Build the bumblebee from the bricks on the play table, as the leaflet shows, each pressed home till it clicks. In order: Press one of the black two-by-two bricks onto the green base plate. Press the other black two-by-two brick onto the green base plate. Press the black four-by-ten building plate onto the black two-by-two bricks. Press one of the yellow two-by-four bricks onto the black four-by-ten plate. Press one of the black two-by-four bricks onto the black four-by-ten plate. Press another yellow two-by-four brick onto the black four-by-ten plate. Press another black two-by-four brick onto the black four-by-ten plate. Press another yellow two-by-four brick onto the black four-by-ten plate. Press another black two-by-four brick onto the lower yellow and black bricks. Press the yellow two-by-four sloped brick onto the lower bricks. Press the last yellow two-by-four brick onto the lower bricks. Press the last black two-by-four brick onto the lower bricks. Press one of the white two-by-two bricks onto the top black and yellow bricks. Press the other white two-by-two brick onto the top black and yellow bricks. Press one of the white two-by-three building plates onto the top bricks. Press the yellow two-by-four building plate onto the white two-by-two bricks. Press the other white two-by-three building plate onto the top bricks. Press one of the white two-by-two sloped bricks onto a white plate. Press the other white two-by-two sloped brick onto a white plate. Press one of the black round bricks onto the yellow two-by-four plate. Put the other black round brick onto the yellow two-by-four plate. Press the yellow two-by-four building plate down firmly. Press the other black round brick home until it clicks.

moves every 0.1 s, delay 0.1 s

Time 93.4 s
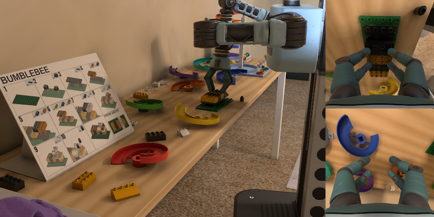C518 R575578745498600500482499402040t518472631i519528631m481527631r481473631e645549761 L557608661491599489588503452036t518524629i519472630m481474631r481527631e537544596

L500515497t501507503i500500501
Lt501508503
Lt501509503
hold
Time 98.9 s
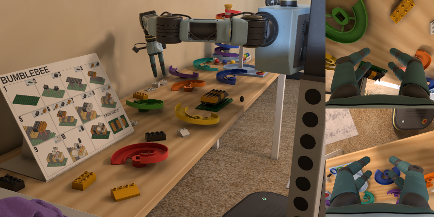C518 R629578747498600500436499423040t518472631i519528631m481527631r481473631e699550726 L496592668520598500496501600041t518529632i519472631m481472631r481528631e506539595

hold
hold
L494501505500496500500
L487503511500491500500
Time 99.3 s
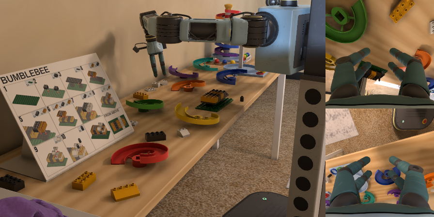C518 R629578747498600500436499423040t518472631i519528631m481527631r481473631e699550726 L496592668519598500496501600041t518529632i519472631m481472631r481528631e506539594

L482505517500481500500
L478506520500472501500
L476506522501463501500
L474507523501459501500
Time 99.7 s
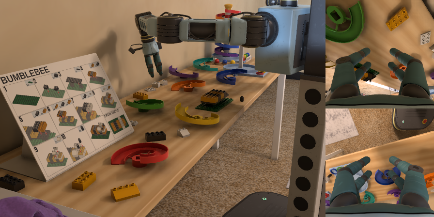C518 R629578747498600500436499423040t518472631i519528631m481527631r481473631e699550726 L491593673520598502482501598041t518529632i519472631m481472631r481528631e507540600

L475508523501460501500
L478510521501464501500
L482515517500471501500
L486521513500479501500
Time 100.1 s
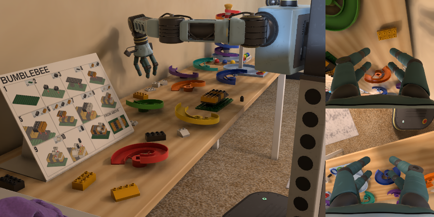C518 R629578747498600501436499423040t518472631i519528631m481527631r481473631e699550726 L482596681516598511438501579041t518529632i519472631m481472631r481528631e508541608

L491522507500488501500
L496518502
L499510500
hold
